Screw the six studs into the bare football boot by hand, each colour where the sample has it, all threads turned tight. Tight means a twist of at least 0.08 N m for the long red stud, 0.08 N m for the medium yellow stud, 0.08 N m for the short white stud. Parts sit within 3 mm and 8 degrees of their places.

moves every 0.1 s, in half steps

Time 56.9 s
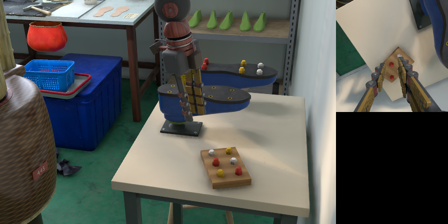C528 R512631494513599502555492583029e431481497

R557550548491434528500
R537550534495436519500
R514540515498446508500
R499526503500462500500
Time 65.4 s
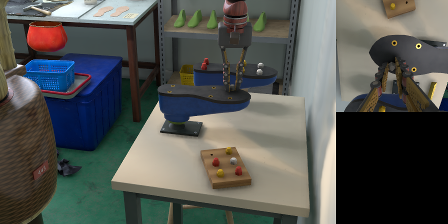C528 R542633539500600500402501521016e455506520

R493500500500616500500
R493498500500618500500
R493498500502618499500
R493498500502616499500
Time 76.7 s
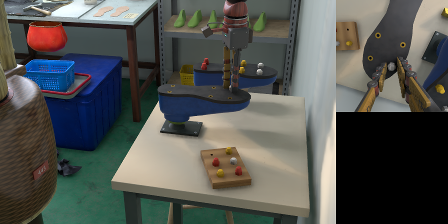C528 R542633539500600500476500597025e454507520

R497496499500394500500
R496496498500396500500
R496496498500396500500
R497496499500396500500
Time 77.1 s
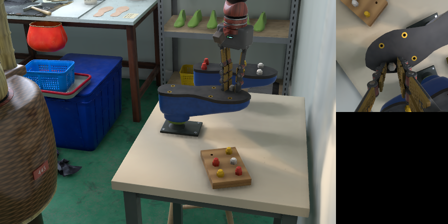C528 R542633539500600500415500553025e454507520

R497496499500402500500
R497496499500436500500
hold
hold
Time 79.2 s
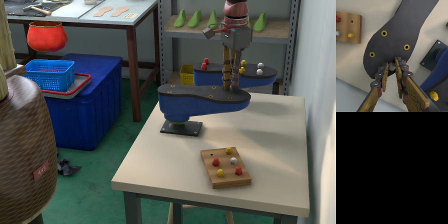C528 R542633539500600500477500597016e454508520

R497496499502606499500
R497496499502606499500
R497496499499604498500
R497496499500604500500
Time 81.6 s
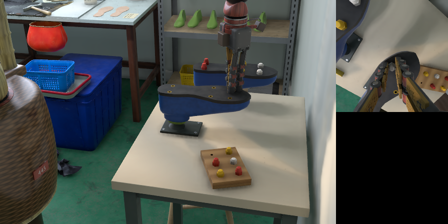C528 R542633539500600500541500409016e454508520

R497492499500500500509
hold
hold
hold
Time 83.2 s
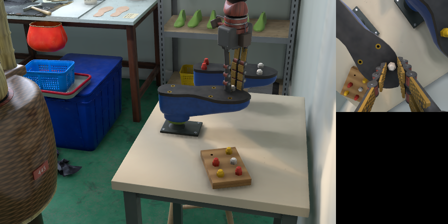C528 R542633539500600500572500570025e454508520

R497496499500390500500
R497496499500390500500
R497496499500390500500
R497496499500390500500
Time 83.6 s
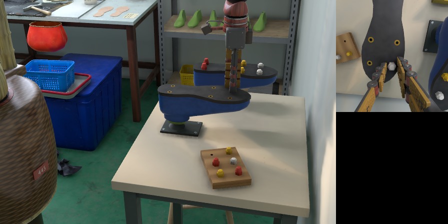C528 R542633539500600500500500600025e454508520

R496496498500390500500
R496496498500390500500
R497496499500388500500
R497496499500388500500
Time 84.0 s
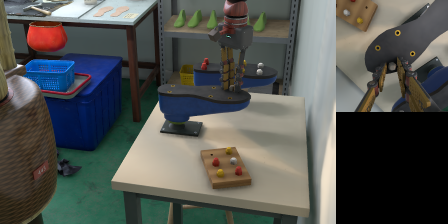C528 R542633539500600500427500569025e453508520

R497496499500390500500
R497496499500390500500
R497496499500390500500
R497496499500390500500
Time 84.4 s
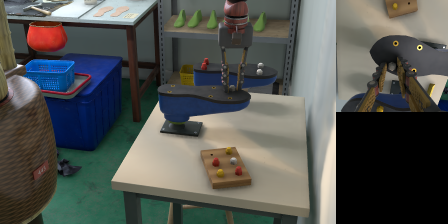C528 R542633539500600500400500496025e454508520

R497496499500390500500
R497496499500390500500
R497496499500390500500
R497496499502414499500
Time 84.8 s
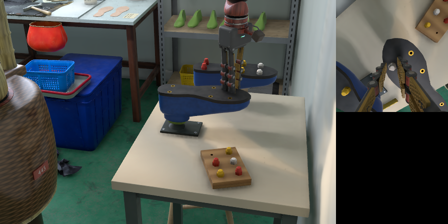C528 R542633539500600500433500426025e454508520

R496496498502456499500
R496496498
hold
hold
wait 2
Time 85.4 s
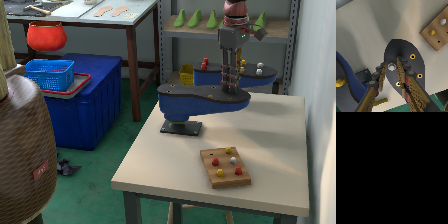C528 R542633539500600500441500419025e453508520

R497498499
Re512504504
hold
hold
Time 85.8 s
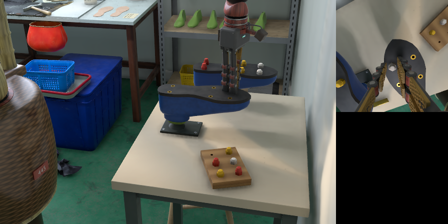C528 R542633539500600500441500419025e454508520

hold
R496496498500500500475
hold
hold
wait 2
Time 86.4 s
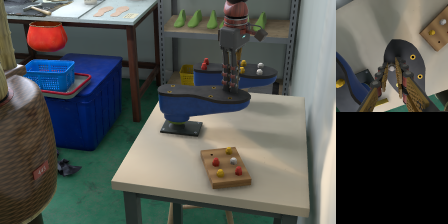C528 R542633539500600500441500419016e454508520

hold
hold
hold
R497496499500524500500
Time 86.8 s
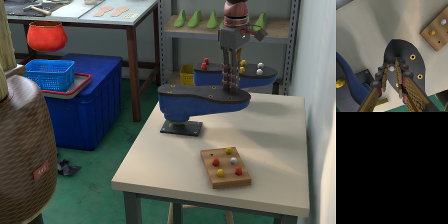C528 R542633539500600500440500420016e454508520

R497496499500568500500
R497496499499602498500
R497496499500612500500
R497496499500614500500
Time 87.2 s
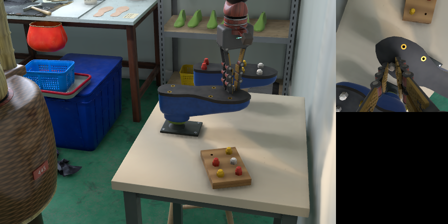C528 R542633539500600500402500479016e454508520

R497496499500614500500
R497496499500614500500
R497496499500614500500
R497496499500614500500
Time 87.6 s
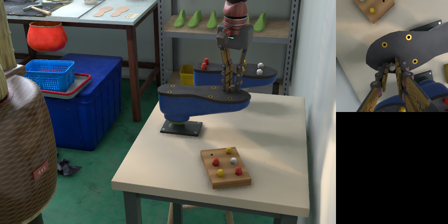C528 R542633539500600500419500559016e454508520

R497496499500614500500
R497496499500614500500
R497496499499614498500
R497496499499614498500
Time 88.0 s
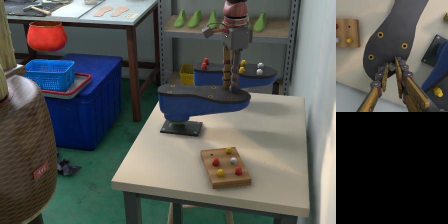C528 R542633539500600500488500599016e454508520

R497496499502614499500
R497494499502614499500
R497494499499614498500
R497494499499614498500
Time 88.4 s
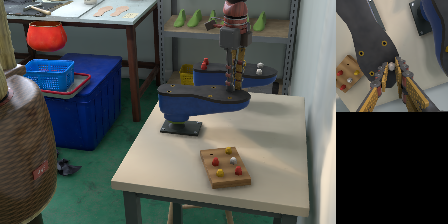C528 R542633539500600500566500576016e454508520

R497494499500614500500
R497494499500614500500
R497494499499614498500
R497494499499616498500
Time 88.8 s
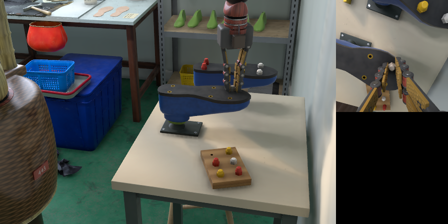C528 R542633539500600500600500503016e453508520

R497494499500616500500
R496494498500604500500
R496494498500586500500
R496494498500574500500
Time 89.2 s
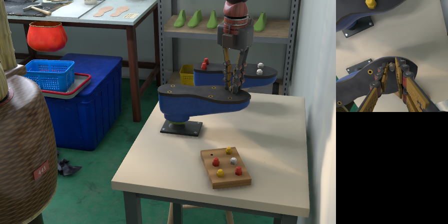C528 R542633539500600500579500438017e453508520

R497494499500570500500
R499494498499554498500
R499496498499528498500
hold
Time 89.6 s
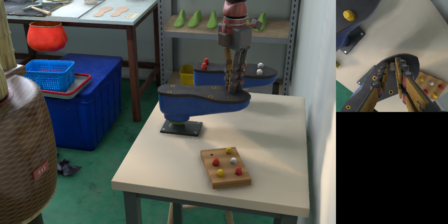C528 R542633539500600500556500417016e453508520

hold
R499496498500500500513
hold
hold
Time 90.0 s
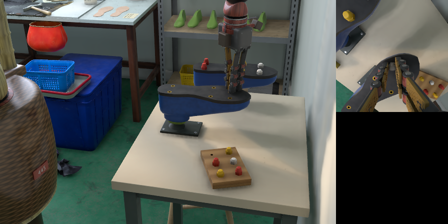C528 R542633539500600500556500417017e454508520

hold
hold
hold
R496496500
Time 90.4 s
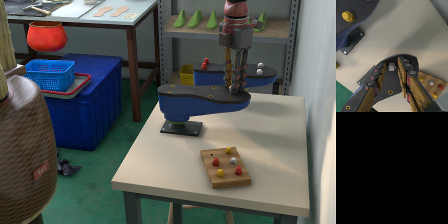C528 R542633539500600500556500417029e454508520

R495488499
R496478498
R498462492
R497454483
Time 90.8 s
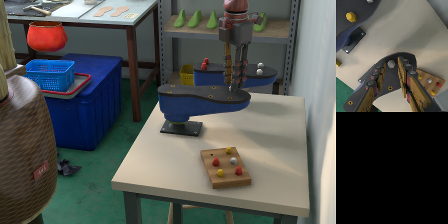C528 R542628538500600500556500417029e452506520

R494456459500486500500
R490466433500466500500
R489482411500442500500
R491492403500424500500
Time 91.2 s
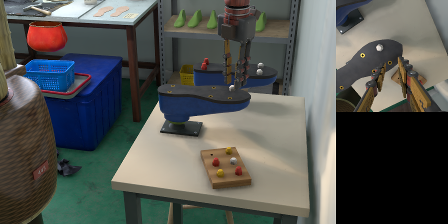C528 R541623524501600500578499438029e449501513

R488510402501414502500
R490524406500410500500
R491542415498408501500
R490554422497408499500
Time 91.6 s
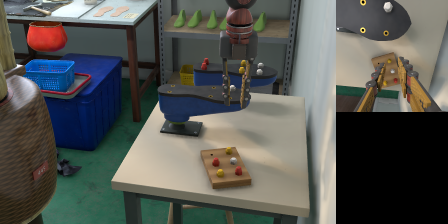C528 R539630505500600500600500498029e450502504

R489566432499408498500
R492568440500406500500
R492564449500404500500
R493556457499402498500
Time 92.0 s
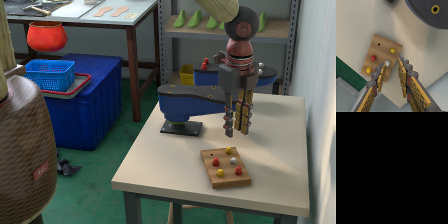C528 R538645492500600501578500562029e455509497

R494544466499400498500
R495534473499404498500
R495522480499420498500
R496514486500442500500
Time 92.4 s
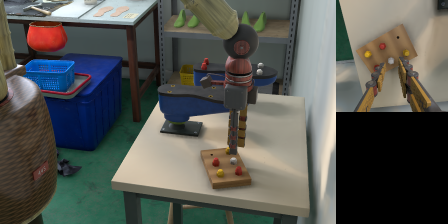C528 R538652487500600500526500597029e457514494

R498504492500468500500
hold
hold
hold
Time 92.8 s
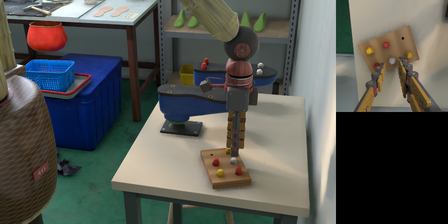C528 R538653487500600500517500598029e458514494

R496508500500516500500
R496522500500532500500
R496534500500538500500
R497534499499536498500
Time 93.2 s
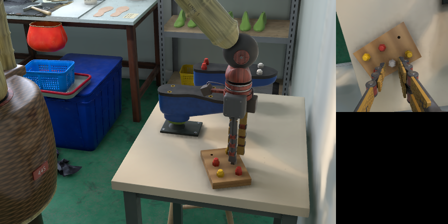C528 R538658487500600500538500593029e459517494

R496528500499524498500
R496514500
R497504499
hold
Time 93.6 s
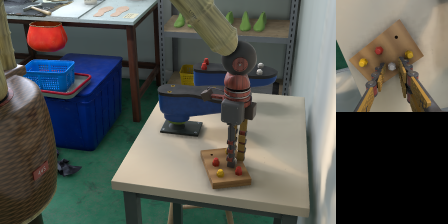C528 R537662487500600500545500590029e461520494

hold
R497498499500500500471
hold
hold
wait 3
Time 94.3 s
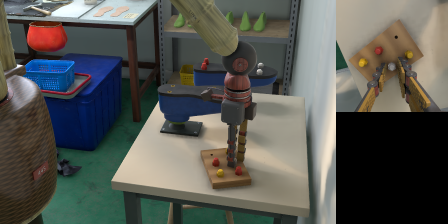C528 R537662487500600500545500590021e461520494

hold
hold
hold
hold
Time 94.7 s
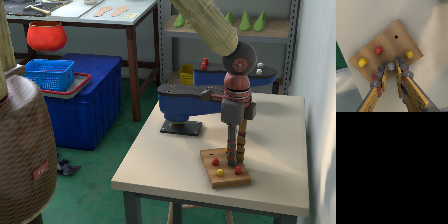C528 R537662487500600500545500590016e461520494

R497494499
R497490499
R497484499
R497476499
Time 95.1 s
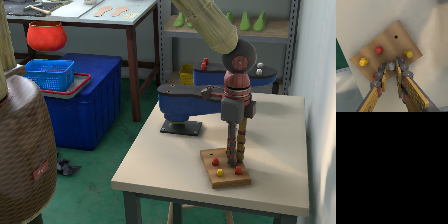C528 R537660487500600500545500590016e460519494

R497468499500496500500
R498458501500478500500
R498450504501456502500
R498444513501430502500
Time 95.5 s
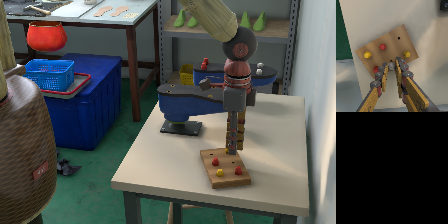C528 R537652488500600500523500597016e458514494

R499438522500408500500
R499436533500396500500
R498436543500392500500
R498442548501392502500
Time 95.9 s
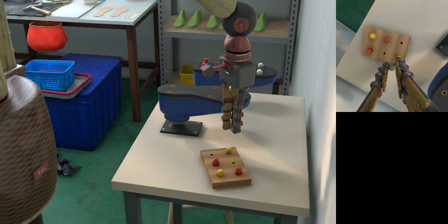C528 R537639495500600500450501587016e453507498

R499444549500392500500
R499446552500390500500
R500446554500390500500
R499452557501390502500
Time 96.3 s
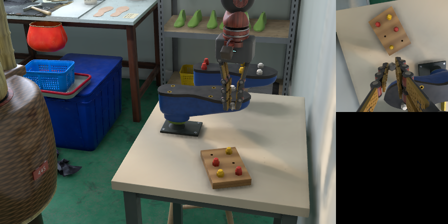C528 R538629507500600499403501525016e449502504

R499456557501390502500
R500464554500390500500
R499470549502390499500
R498480543503392501500
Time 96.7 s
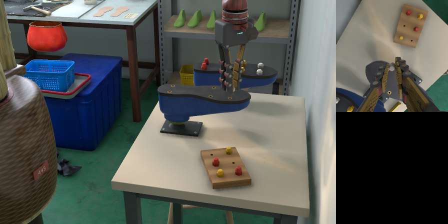C528 R538622518500600500415500448016e447500509

R498486539501394502500
R498494532500394500500
R498496527502398499500
R497496518502416499500
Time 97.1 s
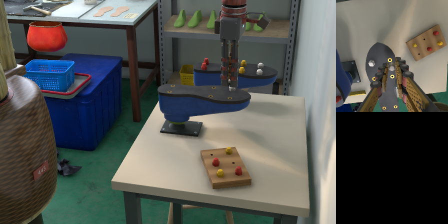C528 R538622525500600500473500404016e447500512

R497496511502440499500
R498496504500468500500
hold
R497496499500498500500
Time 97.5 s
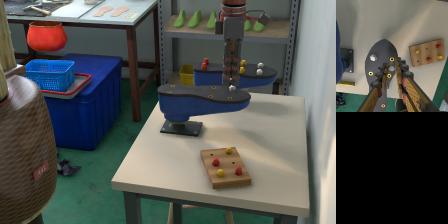C528 R538622526500600500493500400016e447500513

hold
Re513498502
hold
hold
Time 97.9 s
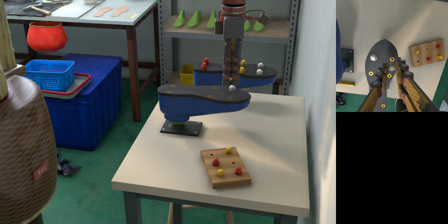C528 R538622526500600500493500400016e447499513

hold
R497508499
R497520499
R499534498
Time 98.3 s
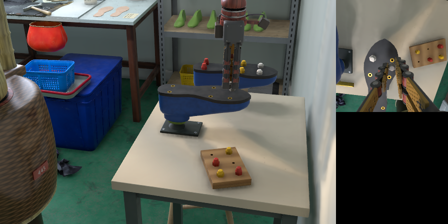C528 R538625526500600500493500400016e448501513

R499536498
R496532498
R496524498
R496514498
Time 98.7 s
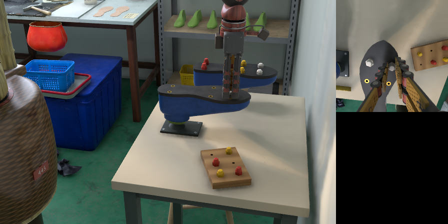C528 R539632526500600500493500400016e451504513

R497508499
hold
hold
R497500499500546500500
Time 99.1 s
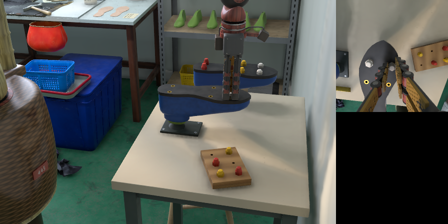C528 R539632526500600500490500400016e452505513

R497500499500594500500
R496500498500614500500
R496500498500616500500
R495500499500616500500
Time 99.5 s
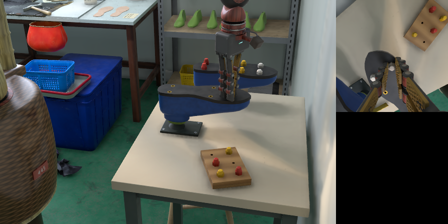C528 R539632526500600500421500439016e451505513

R495500499500616500500
R495500499500616500500
R496500500500616500500
R496500500500616500500
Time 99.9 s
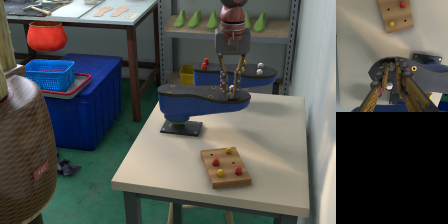C528 R539632526501600500402501517016e451504513

R496500500500616500500
R496500500500616500500
R496498500500616500500
R496498500500616500500
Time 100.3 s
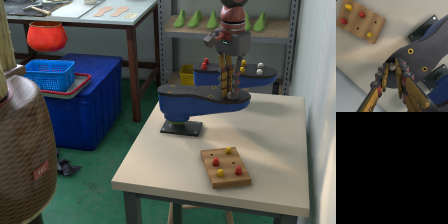C528 R539633526500600500447501585016e451505514

R496498500500616500500
R496498500502616499500
R496498500502616499500
R496498500502616499500
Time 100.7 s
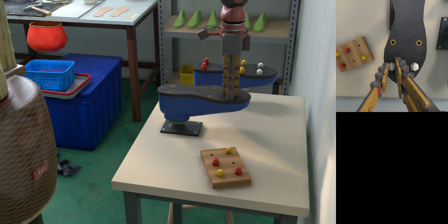C528 R539633526500600500528500596016e451505514

R496498500500614500500
R496498500500614500500
R496498500502614499500
R496498500502616499500
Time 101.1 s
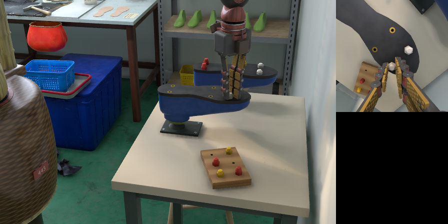C528 R539633526500600500590500544016e451505514

R496498500500616500500
R497498499500616500500
R497496499500614500500
R497496499500614500500
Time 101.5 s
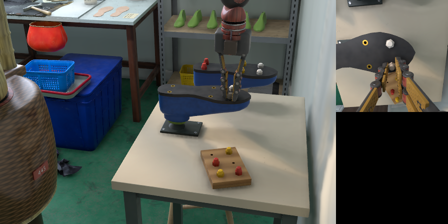C528 R539633526500600500593500462016e451505514

R497496499500614500500
R497496499499616498500
R497496499499608498500
R497496499500568500500
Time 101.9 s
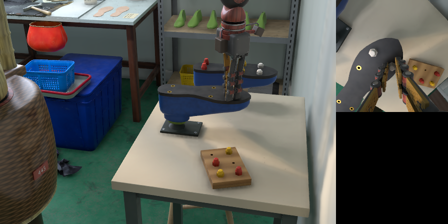C528 R539633526500600500539500408016e451505514

R497496499500526500500
Re513500502
hold
hold
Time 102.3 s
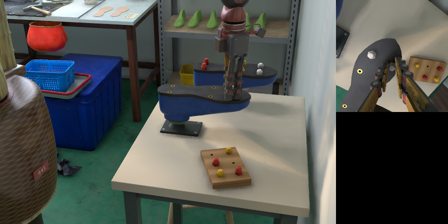C528 R539633526500600500534500406016e452504514

R497496499500500500510
R497496499500500500509
hold
hold
hold
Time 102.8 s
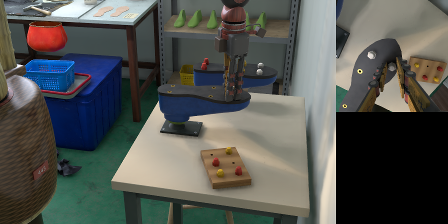C528 R539633526500600500534500406026e452505514

hold
R496496498502492499500
R497496499502454499500
R497496499500412500500
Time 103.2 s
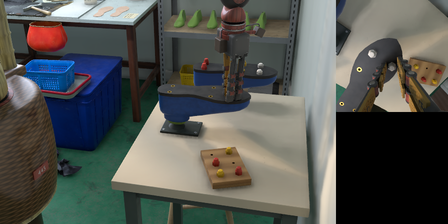C528 R539633526500600500547500412025e451504513

R497496499499390498500
R496496500500386500500
R496496500500384500500
R497496499500384500500
